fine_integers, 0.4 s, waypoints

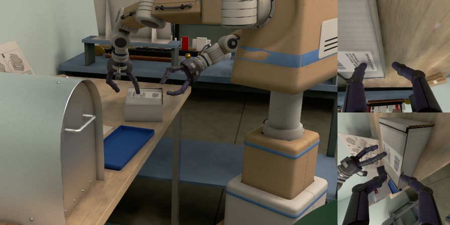R 482 10 96, 31 84 -45, -38 -33 -87, 30, tips 0 -23 146, 0 24 146. L 613 134 85, 33 -25 -91, 71 70 7, 60, tips 0 4 145, 0 -72 148. Base. Camera -595 1286 580, 60 -72 -33, -76 -65 2
48184,956,9571,-19498,6035,-690,3039,0,-2338,14591,0,2361,14642,61251,13376,8511,10768,24981,-1389,5961,0,384,14468,0,-7237,14771,0,0,0

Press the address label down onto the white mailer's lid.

48151,979,9612,-19470,6011,-653,3091,0,-2426,14544,0,2324,14633,59950,14339,7763,7789,26274,-2619,5987,0,541,14398,0,-7304,14675,0,-5,-1
